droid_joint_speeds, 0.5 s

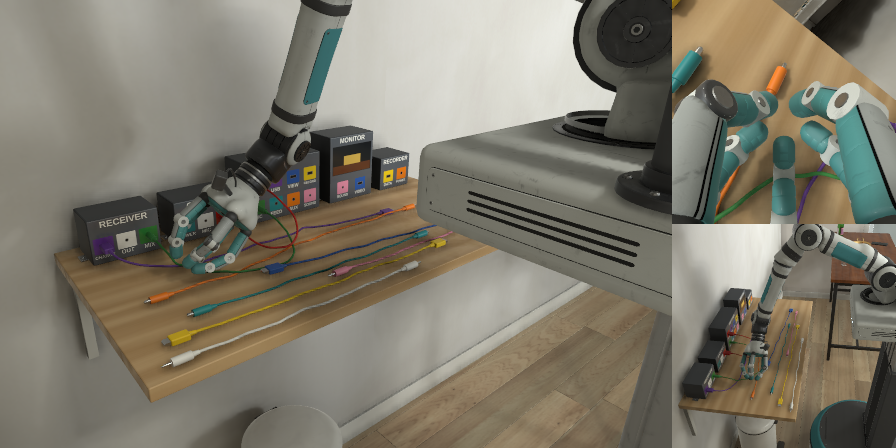R joints -13 55 103 -97 -48 138, 555 302 976, 1 76 -65, 95 -21 -23, 26, tips 0 -21 146, 19 -7 146, 13 17 146, -12 17 147, -20 -6 146. Torso joints 862. Base. Camera -161 588 1336, 71 -59 -38, -63 -77 1

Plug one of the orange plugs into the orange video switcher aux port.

[-0.01, 0.02, -0.02, -0.01, 0.00, 0.01, 0.84, 0.000, 0.000, 0.000, 0.000, 0.000, 0.000, 0.000, 0.000, 0.000, 0.000, 0.000, 0.000, 0.000, 0.000, 0.000, 0.000, 0.000, 0.000, 0.000]
